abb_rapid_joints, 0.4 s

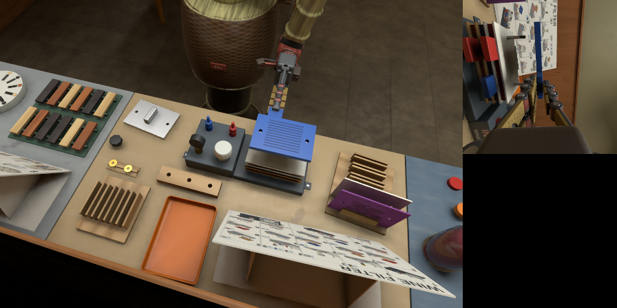R joints -59 28 57 107 61 -95 -79, 458 243 168, 100 -3 -1, 1 -1 100, 11. Torso joints 279. Base. Camera 983 227 785, -49 -10 -87, -23 97 2
MoveAbsJ [-58.8,27.7,57.5,106.6,60.7,-95.3,-79.2], vmax, fine, tool0;
g_MoveTo 11.0;
Set_torso [279.4];
Set_base [0.0,0.0,0.0];

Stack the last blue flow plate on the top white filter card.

MoveAbsJ [-59.2,30.4,58.2,104.1,61.3,-96.4,-78.7], vmax, fine, tool0;
g_MoveTo 0.0;
